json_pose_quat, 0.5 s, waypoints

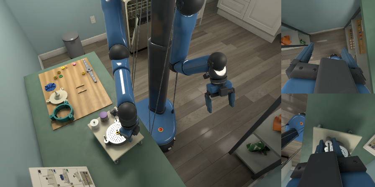R 545 178 120, 0 -2 -100, 100 5 0, 29. L 254 497 237, 24 40 -88, 66 -73 -15, 94. Base. Camera 838 447 930, -52 -35 -78, -52 86 -4
{"right": {"position": [0.545, 0.178, 0.120], "rotation": [0.007, 0.688, 0.726, -0.007], "gripper": 0.029}, "left": {"position": [0.254, 0.497, 0.237], "rotation": [0.150, -0.912, -0.333, -0.189], "gripper": 0.094}, "base": [0.000, 0.000, 0.000]}

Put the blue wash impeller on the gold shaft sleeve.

{"right": {"position": [0.546, 0.178, 0.136], "rotation": [0.008, 0.688, 0.726, -0.008]}, "left": {"position": [0.255, 0.497, 0.237]}}
